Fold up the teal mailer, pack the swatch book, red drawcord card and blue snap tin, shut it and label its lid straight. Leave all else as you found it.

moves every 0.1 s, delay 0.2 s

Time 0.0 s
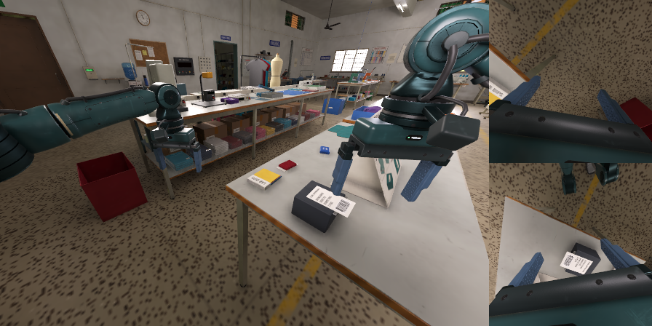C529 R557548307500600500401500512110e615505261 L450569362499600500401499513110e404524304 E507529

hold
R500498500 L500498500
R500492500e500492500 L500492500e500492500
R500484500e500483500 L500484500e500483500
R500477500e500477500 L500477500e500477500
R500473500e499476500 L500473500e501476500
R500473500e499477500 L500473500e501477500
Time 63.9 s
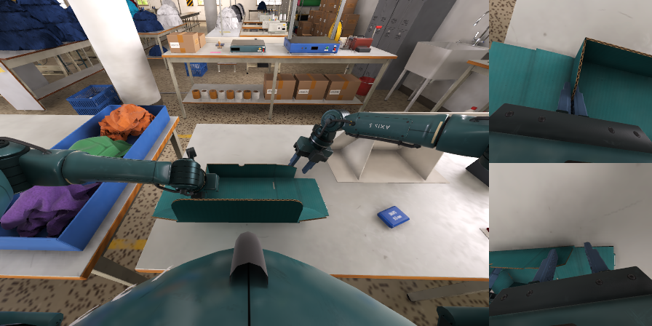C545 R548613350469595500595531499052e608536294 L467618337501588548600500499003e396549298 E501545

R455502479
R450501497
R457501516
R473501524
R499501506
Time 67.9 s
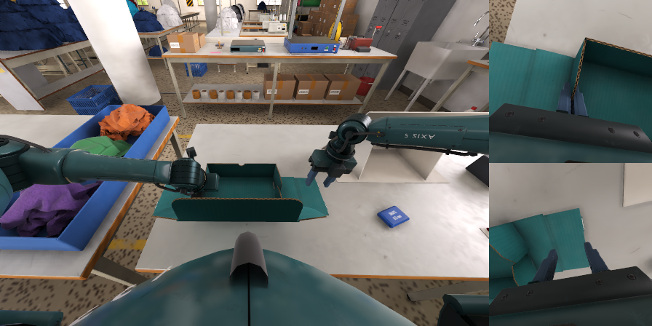C545 R560608334489599500599511499052e617529285 L467618338500588548600500499003e396548298 E501545

R499537500
R499522501500500499500
R500510501
R501508501
hold
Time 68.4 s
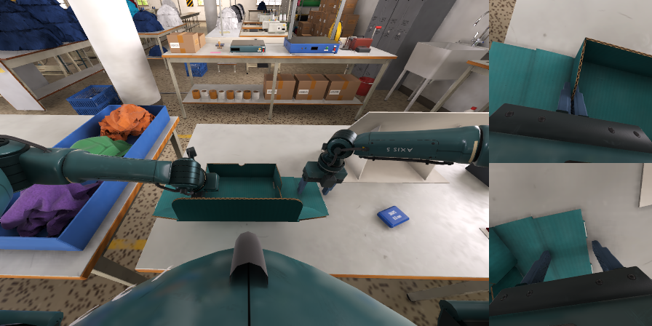C545 R560620335493600500600507499080e614533289 L467618338500588548600500499003e397548298 E501545

hold
R499502501500500505500 L499510502503500498500
R498498501500500508500 L499509502503500496500
R493498501500500507500 L499509502503500496500
R489499501
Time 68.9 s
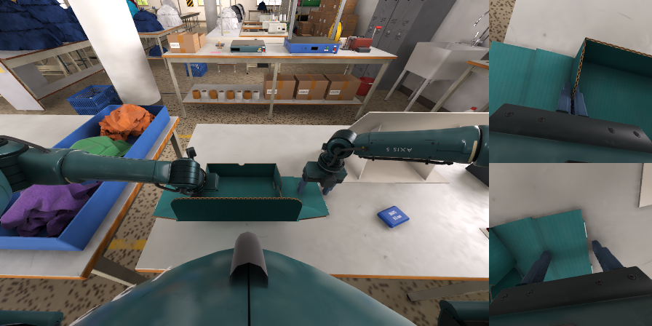C545 R560619334491600500600509499080e614533289 L467618338502588548600498499003e396548298 E501545

R490495501500499503500
R495489501500500503500
R493481501 L499510503503500502500
R489477501500500502500e499489500 L499510502503500504500
R483474501e497488502
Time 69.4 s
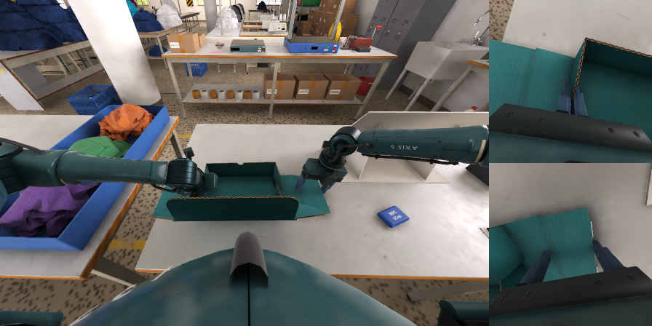C545 R557616334486599500599514499081e615533287 L467618337503588548600497499003e394549297 E501545

R480475501500500503500e494487504
R484484501e496494503
R491494501e499499501
Re500500500
hold
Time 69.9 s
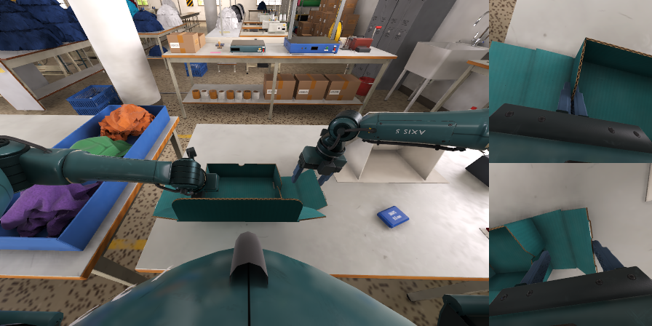C545 R551605334484599500599516499081e614528288 L467618337500588548600500499003e396549298 E501545

hold
R493508501509499503500
R488515501517499505500
R484518500520499506500
R481518499519499505500
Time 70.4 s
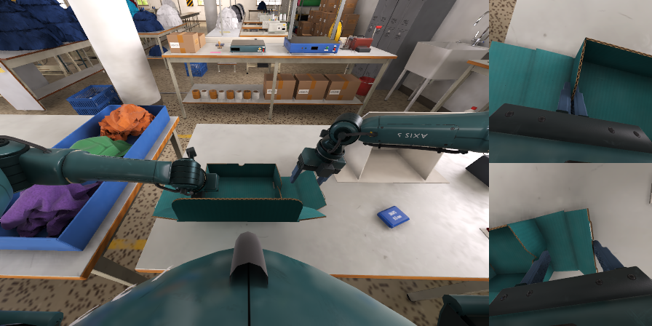C545 R549607335482598509598518501081e614528287 L467618337500588548600500499003e396549298 E501545

R480519499516499504500
R481516498513499503500 L499509502
R485502498507499502500
R489485498503499502500
R488473499501499502500e500487499
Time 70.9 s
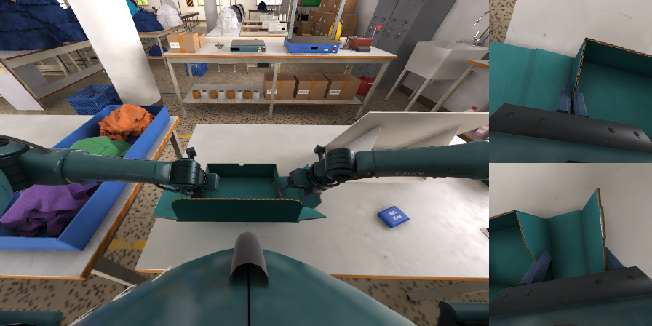C545 R541615334475590535597523508081e616535286 L467618337501588548600500499003e396549298 E501545

R484469497500499504500e498484500
R476468496501498504500
R471471495
R466475495500500500500
R465479497500501497500
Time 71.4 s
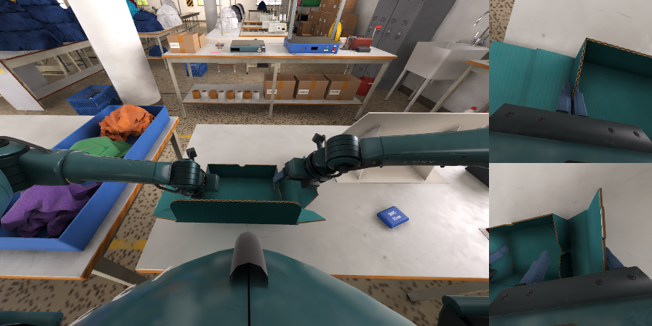C545 R534602333472589536596527510081e616530286 L467619337501588548600500498003e396549298 E501545

R466483500500503494500e463482527
R466488504500504492500e454482529
R466497506500504490500e451486528
R468507508500504489500
R475518511500505489500
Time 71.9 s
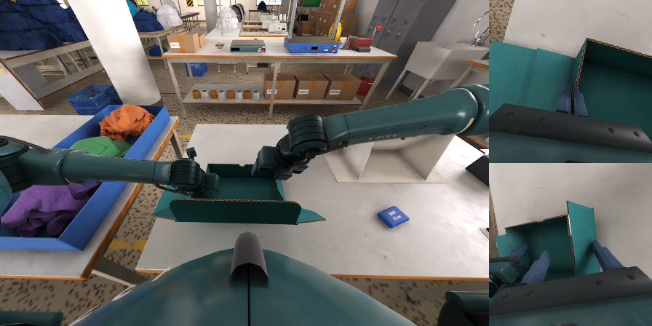C545 R515593332484592537599515505080e594520301 L468618337501588548600499498003e396549298 E501545

R483523512500505489500
R492517508500503493500
R498508504
hold
hold
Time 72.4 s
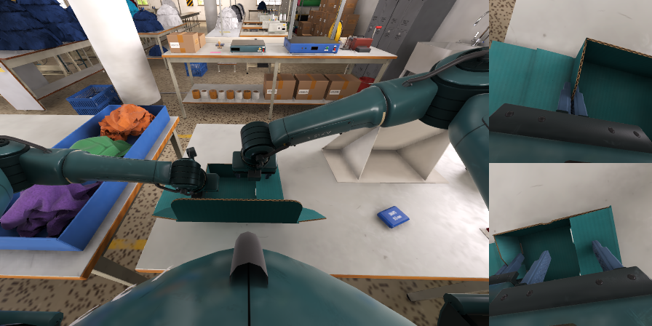C545 R507599336501593537600500499080e577522309 L467618337501588548600500499003e396549298 E501545

R508510504500501496460
R516518505500503491460
R519523506500504490460
R519525507500504491460 L499510502
R516526508500503492460
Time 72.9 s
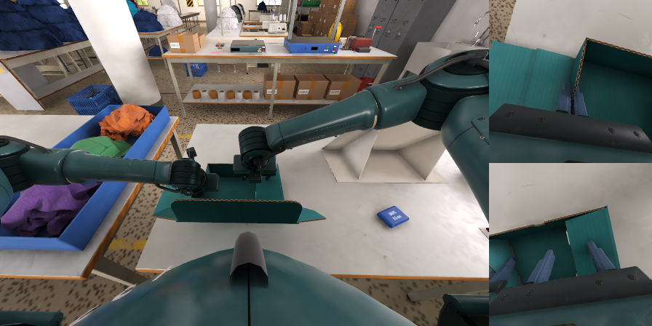C545 R510603337509592537600492496059e575523309 L468618338501588548600500499003e396549298 E501545

R512526507500502493460e488511504
R509525505499502493464e486511504
R508521503500502494500e488510503
R510514502501502496500
R515507502502501497500
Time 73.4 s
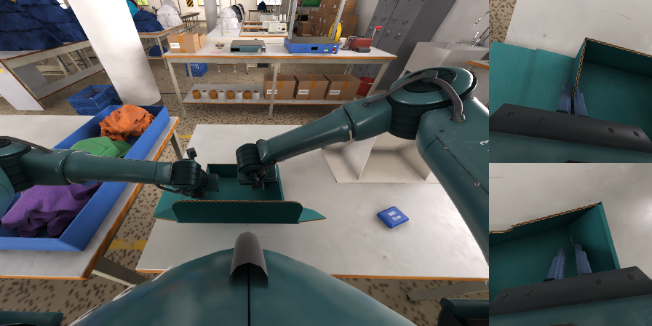C545 R517615339524590536597478491014e569528311 L467619338500588548600500499003e397549298 E501545

R518502502502501498500
R519499502502501498500
R519497502502501499500
R520497503502501498500
R517498503
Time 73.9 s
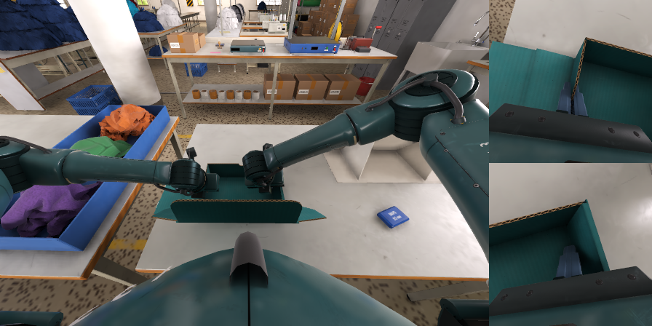C545 R524617339528588539596475488000e572528311 L468618338502588548600499499003e397549298 E501545

hold
hold
R506501503
R506501503502501498500
R506501504506501498500
R506501504509501498500 L494509501
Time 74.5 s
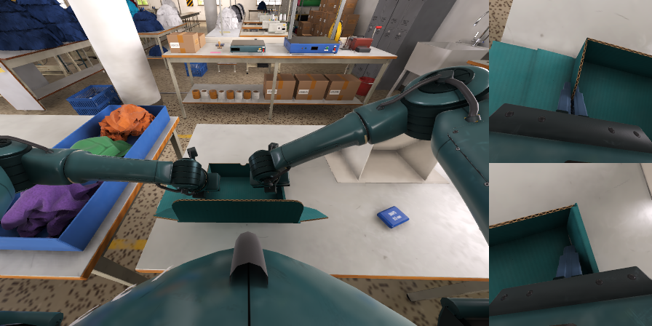C545 R527616339528587540596475488000e574528310 L469618338502588548600499499003e397549298 E501545

R503501504507501498500 L494505501
R500501504 L494501500
R500501503502501498500 L495500500
R502501502502501499500
R504502501503501499500
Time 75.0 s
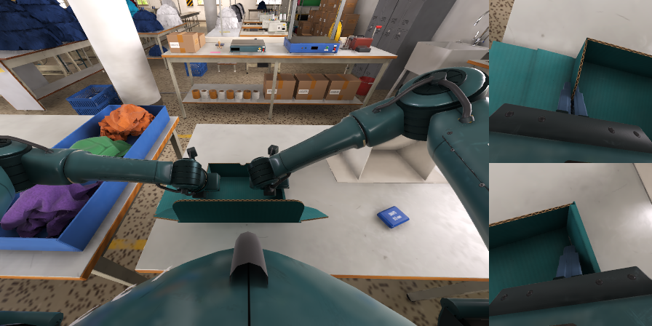C545 R526616340528583547596476485000e573528310 L468618337501587548600499500003e397549298 E501545

R506502501503501499500
R506503501504500499500
R507503502505500499500
R508505502507501498500e496501501
R508506503509502498500 L496502500
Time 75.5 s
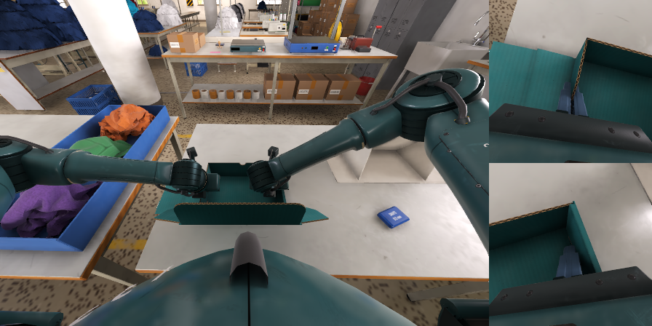C545 R527617340528581551596477484000e572529310 L468618338500587549600500500003e397549298 E501545

R508509503511502499500
R508511502512502499500
R507512501510502499500
R506513500
hold
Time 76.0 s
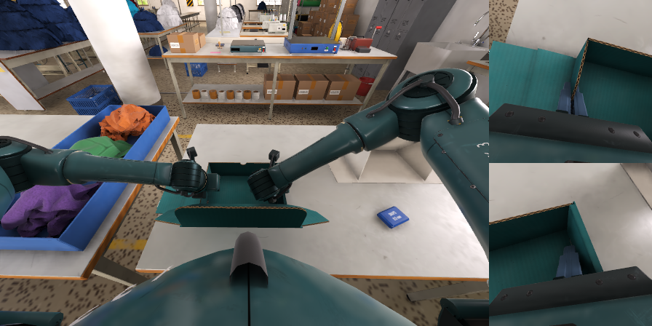C545 R527616341528575559596478483000e571529311 L468617338501586551600499499003e397549298 E501545

hold
hold
R495501497501501501540
R485490495493500503540
R478473494485498507540
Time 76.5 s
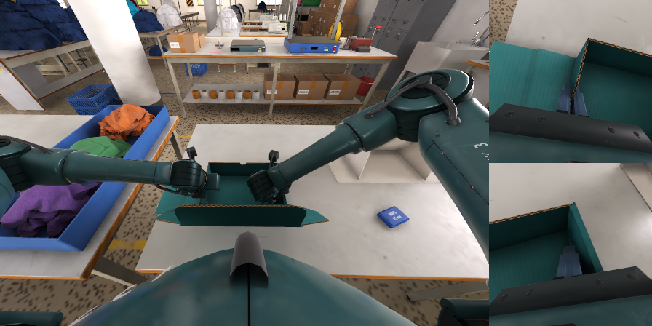C545 R527616341529575559596477483000e570529311 L468617338501587550600500499003e397549298 E501545

R478463491477496511540
R487462490472495514540
R495465491472496515535
R498477495482497510500
R498491498493498505500
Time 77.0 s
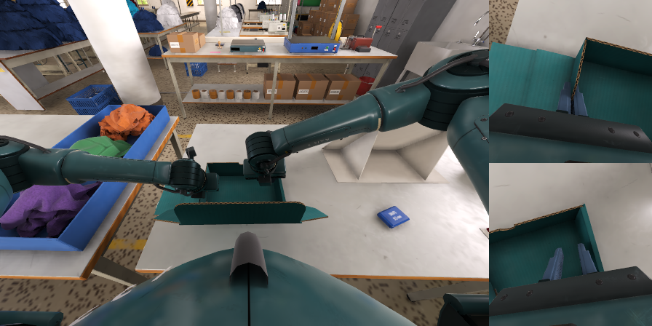C545 R519602335512596526599488496038e582521307 L467617337500587549600500500003e396549298 E501545

hold
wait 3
R500500500
hold
hold
R500500500
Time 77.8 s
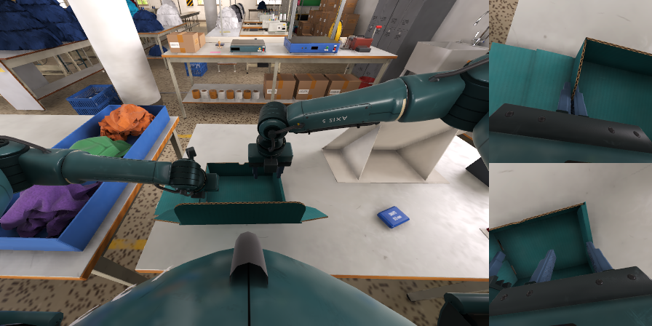C545 R518598334505599516600495499060e584521306 L467618337500587549600500500003e396549298 E501545

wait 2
R514500500493500502500 L499501501501501500540
R527502500487500504500 L499500501501501500540
R528513500488500504500 L499499501501500500540
R518526500493500502500 L500496499501500500540
R508536499496500501500e501515502 L499486490500500500540
R502536500e496515504 L499475479499500500540
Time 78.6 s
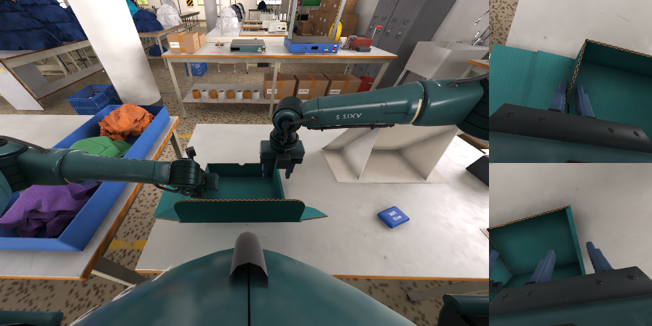C545 R526599334501600503600499499060e592525303 L467617338500587549600500499022e396548297 E501545

R500523499 L499469474498500500540
R500509500 L498468476496500499500
L495464486490501497500
Re500499500 L494462494486502496500e487474488
L496473499489502497500
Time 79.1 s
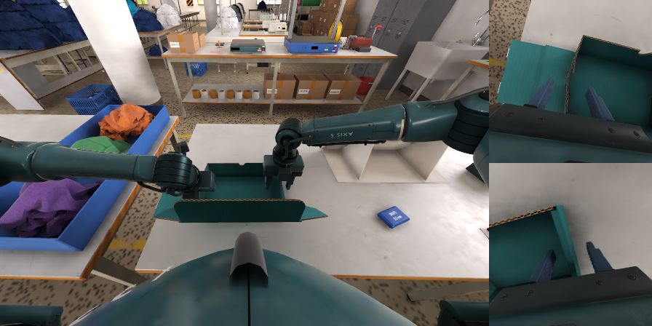C545 R528613334500600499600500499060e592531304 L466603327502589545600499499071e391541294 E501545

L499489500
hold
hold
hold
hold
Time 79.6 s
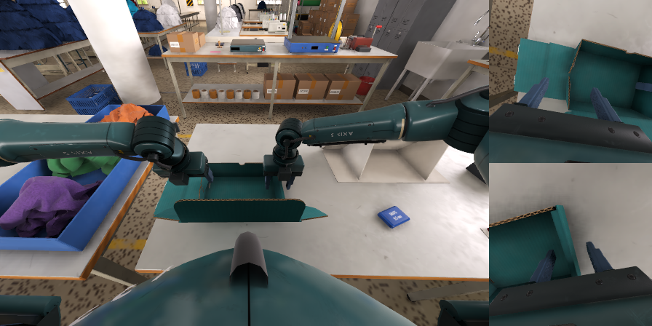C545 R528612334500600500600500499060e592530304 L465594327505594534600495497080e389536292 E501545

L500500500
hold
L500499499
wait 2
R500500500500500500460 L497501502498500499500
R500500500500500500460 L495502504495500499500
R499500500500500500460 L494502505493500499500
R499501500500500500460 L494502505493501499500
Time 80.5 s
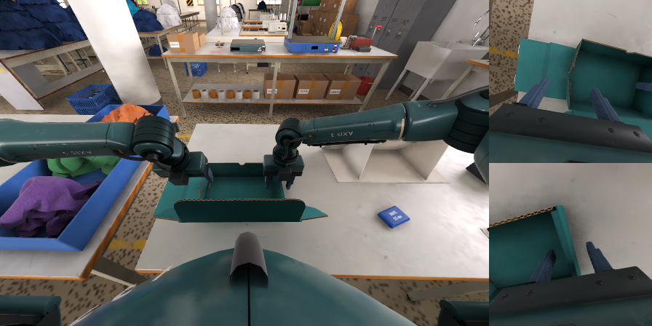C545 R528612334500600500600500499057e592530304 L464594327506594533600495497080e388536292 E501545

R500501500500500500461 L494502504493501499500
R500500500 L494502504493500499500
L494502504493500499500
L494502504494500499500
R499500500 L494502504494500499500
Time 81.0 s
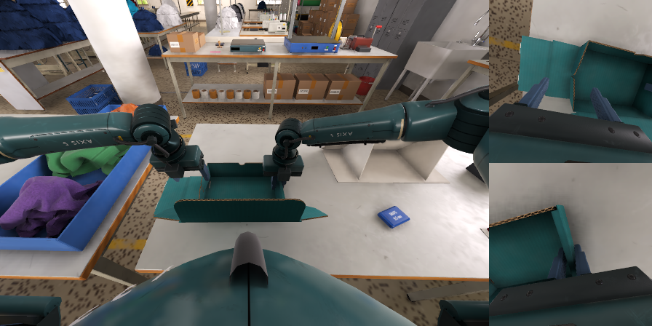C545 R528612334500600500600500499012e592530304 L461595329508598521600493498080e387536290 E501545

L494502504494500499500
L496501503
L498500501498500500500
hold
hold
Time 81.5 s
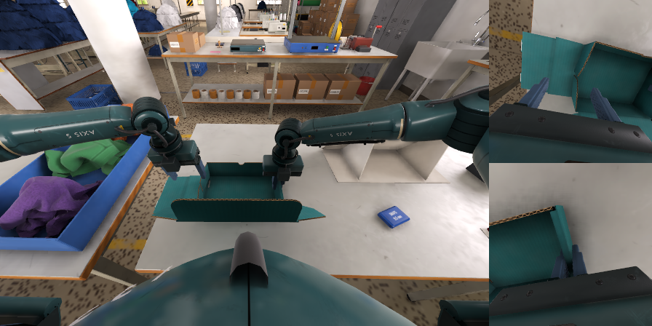C545 R528612334500600500600500499009e591530304 L458596331509599511600491498080e387537290 E501545

R513500500 L499507502499500500500
R526500499 L497514504498500500500
R533500500 L496517505497500500500
R533500500 L496516506496500499500
R532500500 L496517505496500499500
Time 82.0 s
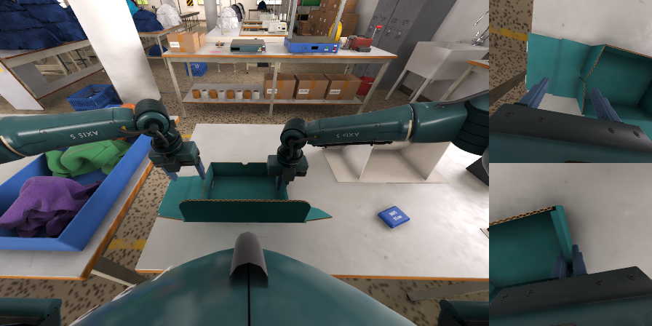C545 R533612334500600500600500499009e596530302 L458599332509599508600491498080e388538291 E501545

R530501499 L496517505497500499500
R519503499500500499500 L496516505497500500500
R507505500 L496515505497500500500
L498510503
L500504502499500500500
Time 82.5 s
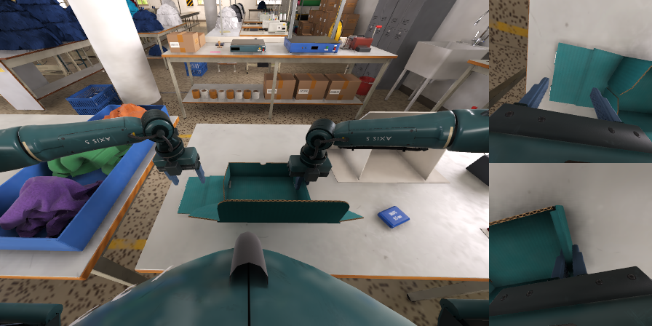C545 R548612334499600500600501499009e606531295 L455607335510599502599490499080e389542292 E501545

hold
hold
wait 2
L500499501
hold
hold
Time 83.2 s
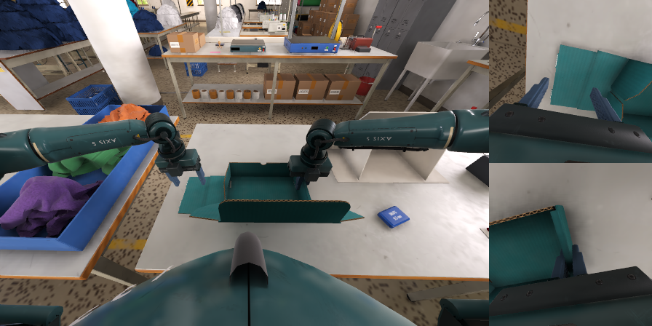C545 R548612334500600500600500499009e606531295 L455610336510599500599490499080e390543293 E501545

hold
L500519501500500501500e504505503
L499537501500500502500e507511505
L499537500500500502500
L500522500
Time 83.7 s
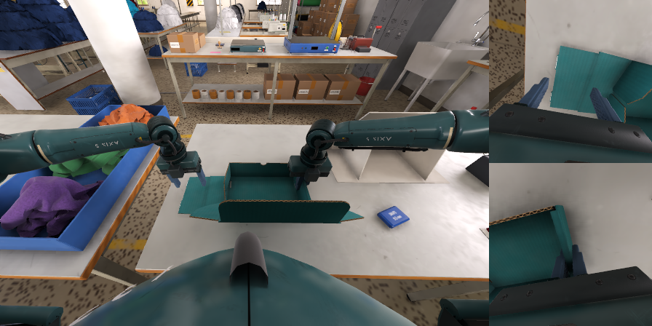C545 R548613334500600500600500499009e606531295 L455615336509600500600491499080e390544293 E501545

L500509501
L500509500
hold
hold
R502505500500500502500 L501503500499500494500
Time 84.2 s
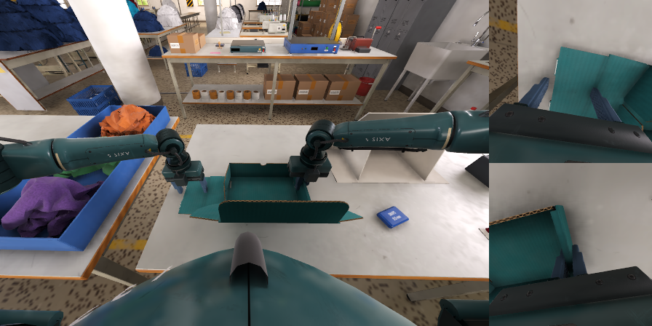C545 R548613334500600500600500499009e606531296 L455621336506600500600494499080e392547295 E501545

R503505500500500504500 L503498501500500491500
L507498500
L511499500500500496500
L510495500499500497500
L506489500500500497500
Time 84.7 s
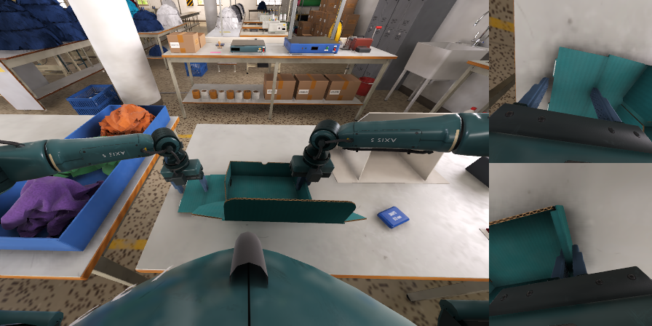C545 R548613334496600500600504499009e608532294 L456620336513599500599487500080e391547293 E501545

R500505500500500498500 L506481500
R499505500500500496500 L510476500
R499505500500500496500 L516473501500500498500
L519475500499500497500
L515483500
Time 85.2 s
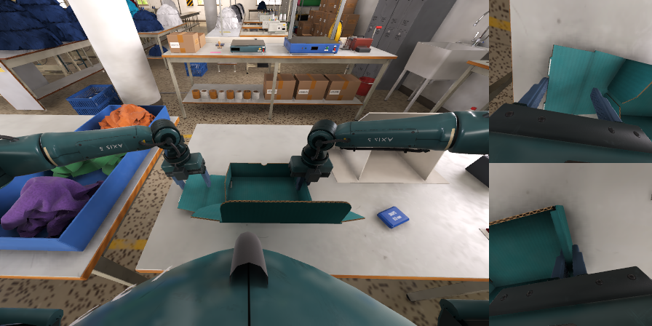C545 R548613334500600500600500499009e607531295 L460612336515599500599485500081e391545293 E501545

hold
hold
L503500500
L504502500502500499500
L508508500509501497500
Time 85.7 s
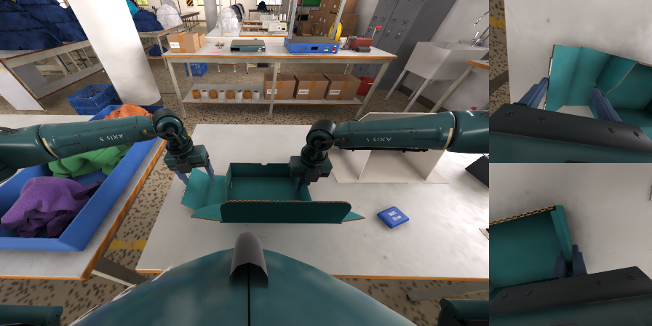C545 R548613334500600500600500499009e606531295 L464607336517599500599483500081e393543295 E501545

L512514501517501495500
L515517500520501494500
L517518499519501494500e494510493
L518519499516501496500
L519515498513501497500
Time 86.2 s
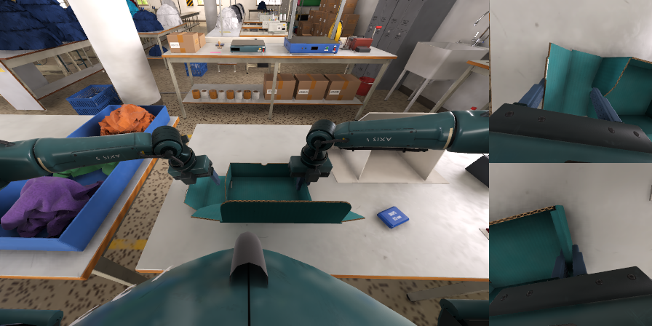C545 R548613334501600500600499499009e606531295 L468612336522595522597478494081e390546292 E501545

L515501497508500498500
L510486497503500499500
L511474498501501498500
L515469496500502497500
L521468495500502497500
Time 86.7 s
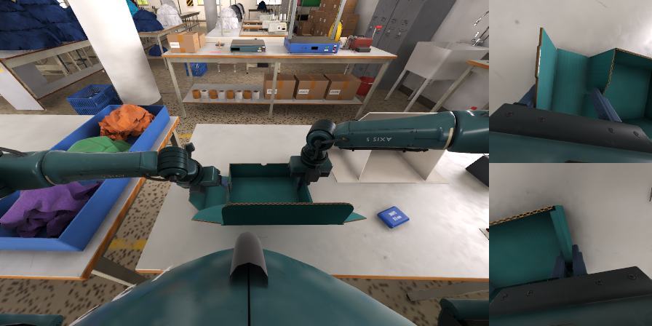C545 R548613334500600500600500500009e606531295 L475613335526590536596476490080e391549293 E501545

L527470495500501498500e515486515
L531474496500499501500
L533478497500498504500
L533483499500497507500
L533488501500497509500
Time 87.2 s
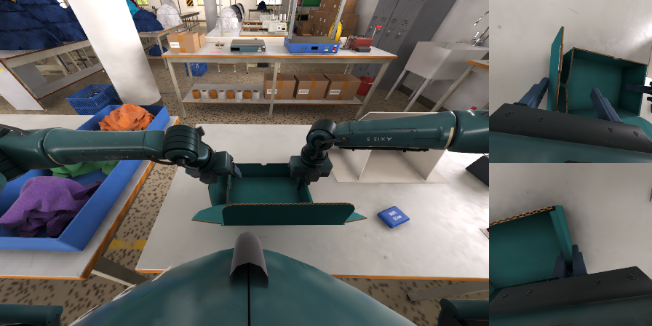C545 R548613334500600500600500500009e606531295 L488597332528589536596474489080e397543299 E501545

L533497504500496510500
L532507507499496510500
L525517510500495511500
R499505500 L517522511500495511500e542500510
L508517508500497507500e524501504
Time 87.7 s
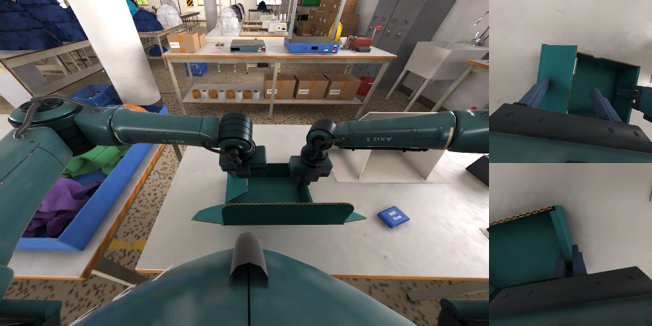C545 R548613334501600500600499500009e606531295 L504595334510592537600491496081e422539311 E501545

hold
L500503501
hold
hold
hold
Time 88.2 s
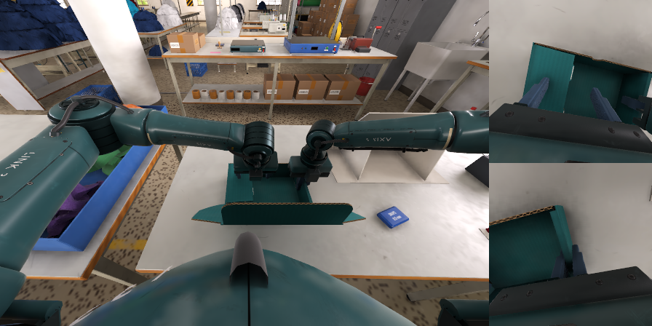C545 R548613334501600500600499500009e606531295 L507601337500593537600500500080e433539314 E501545

L494509503500499504460
L489517505500497509460
L485523507500496510460
L485524507500496509460
L486524506500497508460
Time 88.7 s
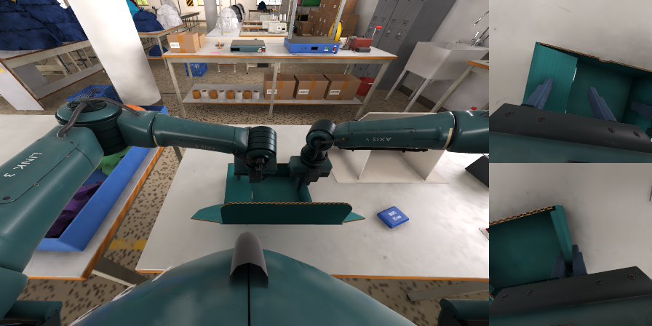C545 R548613334500600500600500499009e606531295 L505605337491592537600508502063e435540314 E501545

R499505500500500500500 L489526505500497507460
L491525504500497506460
L492522503500497505500
L490515502501498504500
L486507502502499503500
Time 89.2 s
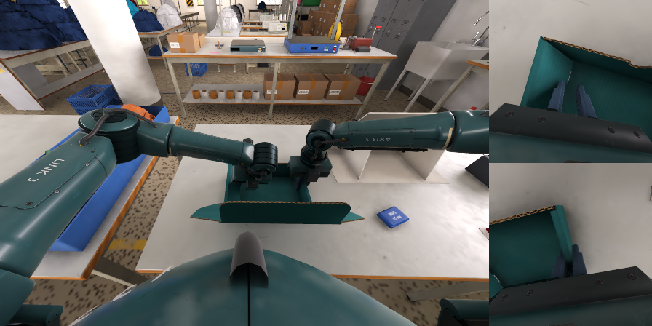C545 R548613334500600500600500499009e606531295 L499616340476590536597522509018e440545314 E501545

L482502502502500502500
L480499502502500501500
L479497502503499502500
L477497503
L481499503502498503500
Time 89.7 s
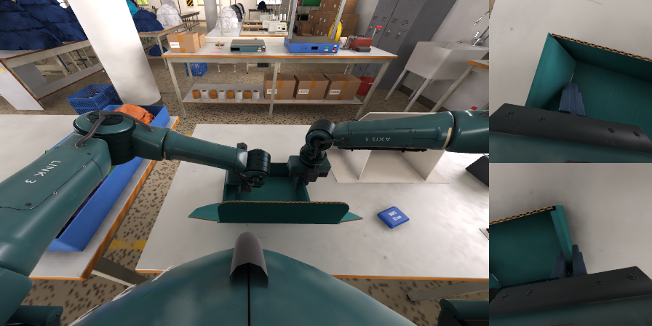C545 R547613334498600500600502500009e606531295 L493618340474588539597524510000e437546314 E501545

hold
hold
hold
L494501503505499502500
L493501504509499502500
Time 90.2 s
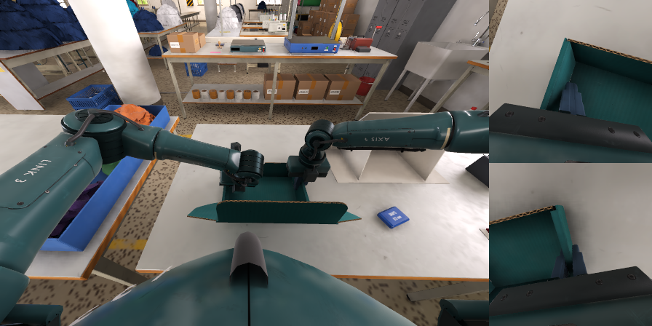C545 R546613334499600500600501499009e606531296 L489617340473587541596525511000e433545313 E501545

L493503504511499502500
L494504504511499502500
L494505504510499502500
L493506504510498502500
L493507503511498501500
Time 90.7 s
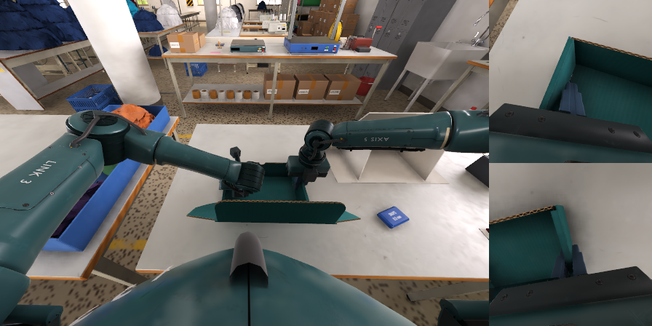C545 R547613334499600500600501499009e606531296 L489618341473580553596523514000e434545314 E501545

L493509502512498501500
L494511501510498501500
L495511500
L495511500e505506500
Le505505500
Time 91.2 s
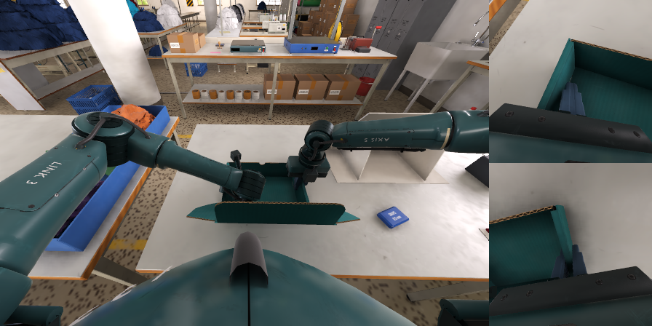C545 R547613334499600501600501499009e606531296 L489618342472575560596523516000e435546314 E501545

L495510500508498500500
hold
hold
L506500497501499498540
L516488494493500497540
L522473493484502493540
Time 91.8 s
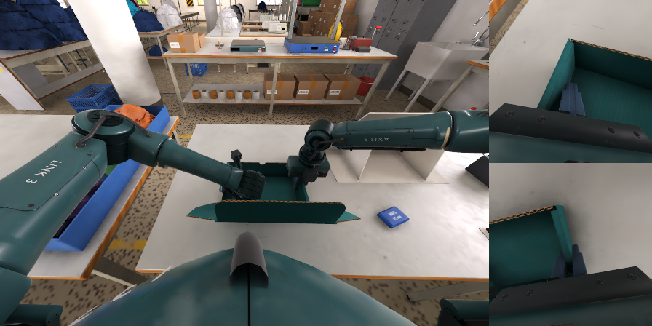C545 R547613334499600500600501499009e606531296 L489618342472575560596523516000e436545314 E501545

L522463491476504489540
L514461490472505486540
L507464490472505486500
L502477494482504490500
hold
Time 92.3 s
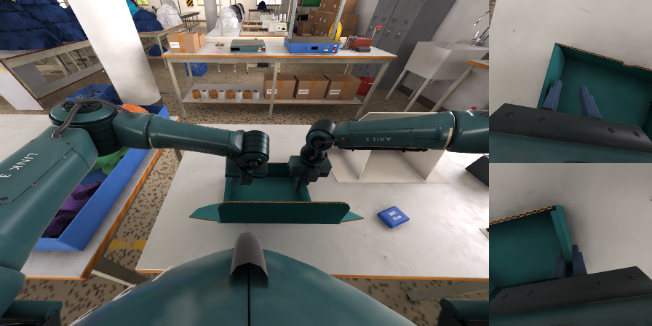C545 R548613334500600500600500499009e606531295 L497605337486594531599513505038e431540314 E501545

hold
hold
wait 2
L500502500
hold
hold
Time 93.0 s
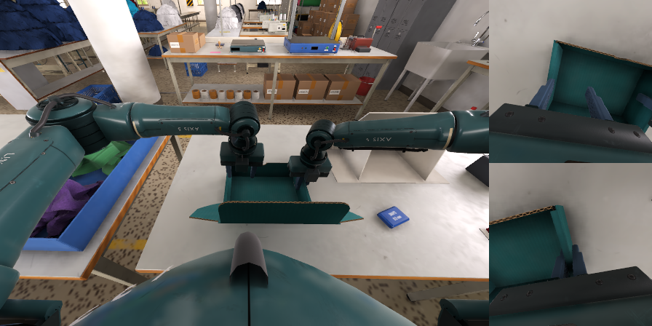C545 R548613334500600500600500499009e606531295 L497599335495599516600505500060e427539313 E501545

hold
R501503500500500500540 L482492500498500500525
R501497500500500500540 L463484498497500499500
R499478501500500500540 L453480498497500499500
R499457501500500500540 L453481497497501499500
